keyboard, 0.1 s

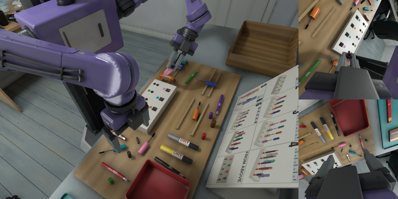R -81 423 259, 0 100 0, -67 0 -74, 94. L 58 471 595, -49 79 -38, -87 -47 15, 17. Base. Camera 610, -6 74 67, 100 7 0

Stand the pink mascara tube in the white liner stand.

L> a3 f6 s8 k7 e3 l4 x17
